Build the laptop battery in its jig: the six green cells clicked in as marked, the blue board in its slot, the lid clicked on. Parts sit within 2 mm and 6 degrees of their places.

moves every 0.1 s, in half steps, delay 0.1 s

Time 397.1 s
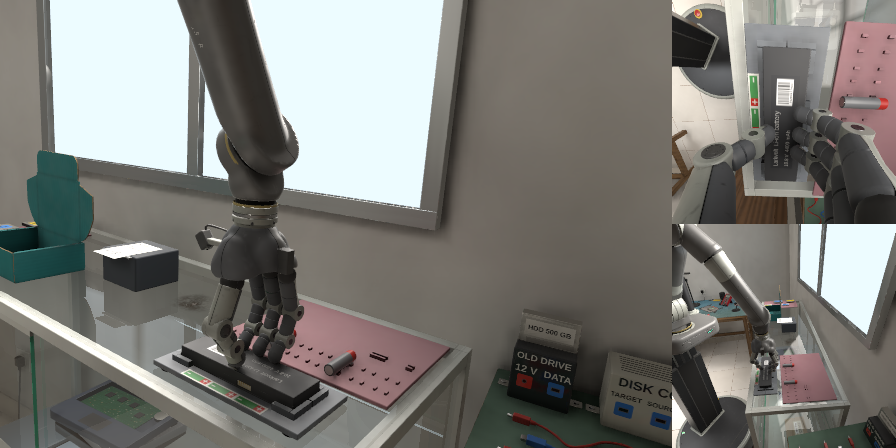C512 R475577402500600500556500583022t500476675i530521677m500521677r470520677e445426356

Rt500498502i500503501r500504501
Rt500500501i500501501m500501501r500501501
Rt500503500i500499500m500499500r500499500
R500524497t500500501i500502501m500502501r500502501e513510503
R500508497t500489502i500513502m500513502r500513502e505502494
R498484496t500476502i500519502m500523502r500518502
R497456495t500472501i500526501r500526501
R494432492505500497500i500521499m500520499r500521499
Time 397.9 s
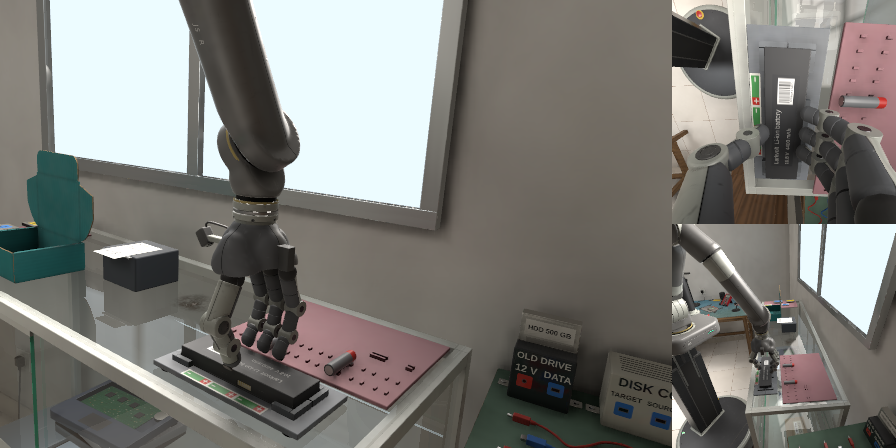C512 R475574402500600500556500583050t500463677i530534679m500536679r470533679e444426354

R489422486509500495500i500513499r500514499
R487420479512500492500m500507499
R485418475516500490500
R485428477515498491500
R488448483509498495500
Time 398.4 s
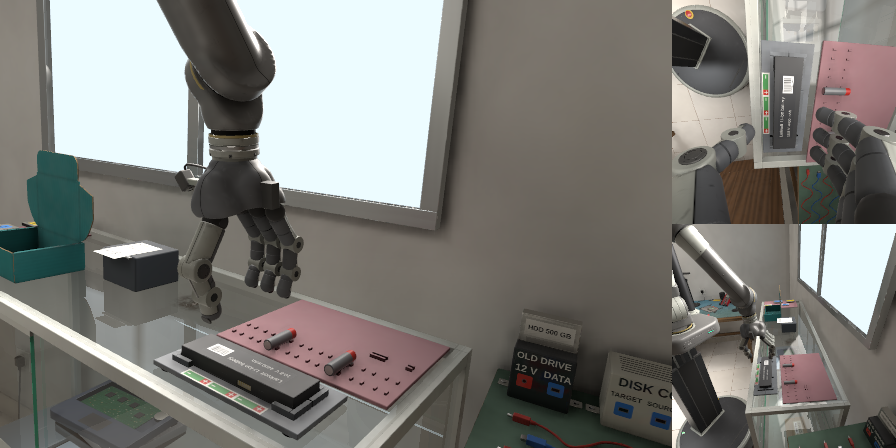C512 R471553397508599511555487582079t500448676i530550678m500550678r470550678e423413341

R495472491505500497500
R498490496
hold
hold
hold
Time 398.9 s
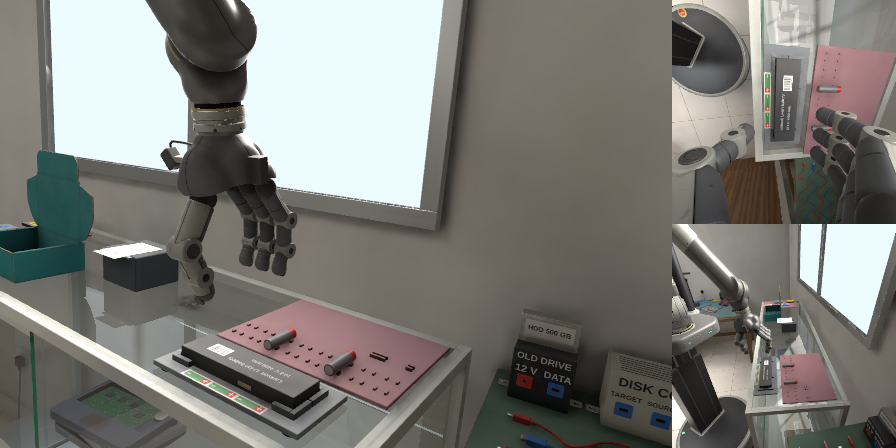C512 R470547395510598514555482582079t500448676i530550678m500550678r470550678e412409337

hold
hold
hold
hold
hold
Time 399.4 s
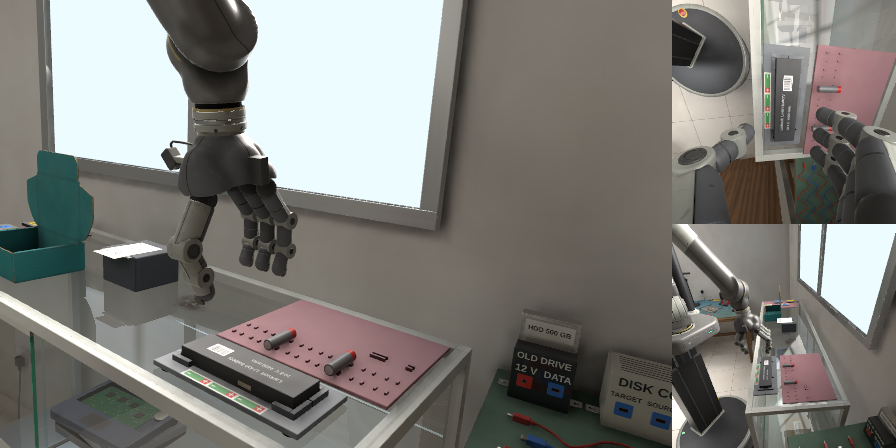C512 R470547395510598514555483582079t500448676i530550678m500550678r470550678e412409337

hold
hold
hold
hold
hold
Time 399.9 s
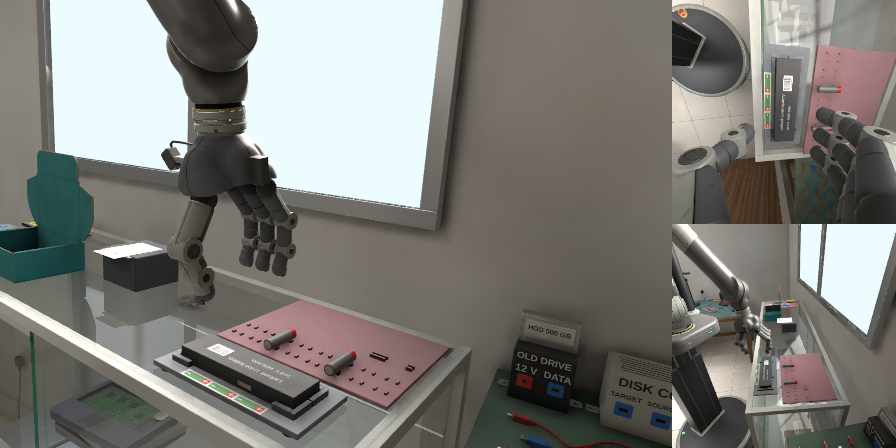C512 R470547395510598514555483582079t500448676i530550678m500550678r470550678e412409337

done
